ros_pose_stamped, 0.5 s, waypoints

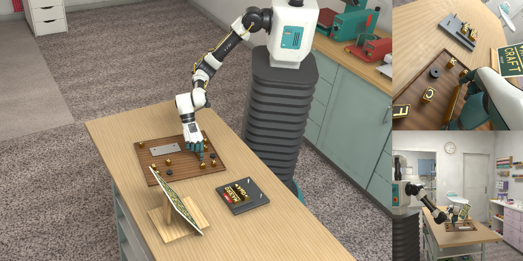R 458 -377 30, 0 0 -100, 86 50 0, 63, tips 15 -6 124, 15 100 125, 6 44 75, -10 41 66, -21 39 60. Base. Camera 1827 -273 1204, -79 -6 -61, -11 99 4
pose: {position: {x: 0.4577, y: -0.3771, z: 0.0295}, orientation: {x: -0.499, y: -0.867, z: -0.003, w: 0.001}}
gripper: {position: 0.0628}
thumb: {thumb_x: 0.0149, thumb_y: -0.0060, thumb_z: 0.1244}
index: {index_x: 0.0153, index_y: 0.0996, index_z: 0.1251}
middle: {middle_x: 0.0063, middle_y: 0.0439, middle_z: 0.0746}
ring: {ring_x: -0.0103, ring_y: 0.0406, ring_z: 0.0660}
little: {little_x: -0.0213, little_y: 0.0386, little_z: 0.0600}
base: {forward: 0.0000, left: 0.0000, turn_left: 0.000}

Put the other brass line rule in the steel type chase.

pose: {position: {x: 0.4582, y: -0.3769, z: 0.0294}, orientation: {x: -0.499, y: -0.867, z: -0.002, w: 0.000}}
gripper: {position: 0.0526}
thumb: {thumb_x: 0.0151, thumb_y: 0.0018, thumb_z: 0.1245}
index: {index_x: 0.0153, index_y: 0.0936, index_z: 0.1251}
middle: {middle_x: 0.0062, middle_y: 0.0439, middle_z: 0.0746}
ring: {ring_x: -0.0104, ring_y: 0.0406, ring_z: 0.0661}
little: {little_x: -0.0209, little_y: 0.0387, little_z: 0.0600}
base: {forward: 0.0001, left: 0.0001, turn_left: 0.000}
